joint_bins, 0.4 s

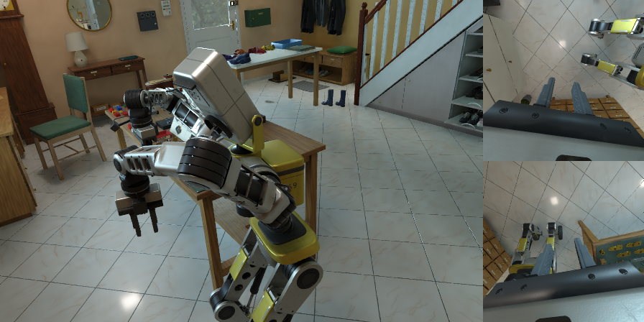R joints 136 62 -98 121 -54 106 51, 300 -241 1102, 0 0 -100, 19 -98 0, 42. L joints 142 24 -121 110 -47 73 -28, 360 80 1041, 0 0 -100, -100 6 0, 34. Torso joints 354. Base. Camera 346 900 1609, -28 -85 -45, -93 35 -8

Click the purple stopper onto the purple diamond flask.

128 129 128 128 128 129 128 97 128 128 128 128 128 128 128 78 128 182 124 101
